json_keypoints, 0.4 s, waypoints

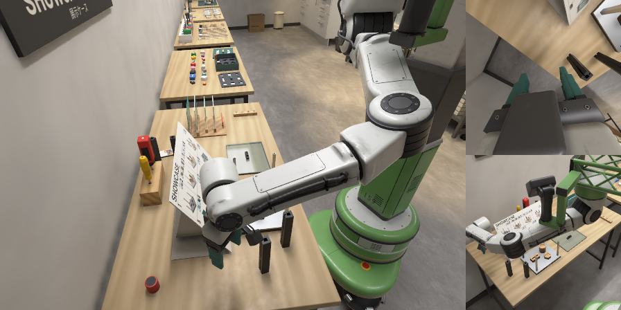R 846 182 200, 0 0 -100, -86 -50 0, 64. Base. Camera 978 535 768, -33 -73 -60, -90 44 -4
{"arm": {"points": [845.7, 181.8, 319.7, 882.1, 203.3, 199.7, 809.3, 160.9, 199.7]}, "base": [0.0, 0.0, 0.000]}

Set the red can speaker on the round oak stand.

{"arm": {"points": [845.3, 182.4, 318.9, 881.8, 204.1, 199.1, 809.0, 161.7, 198.8]}, "base": [63.1, -36.9, 0.000]}
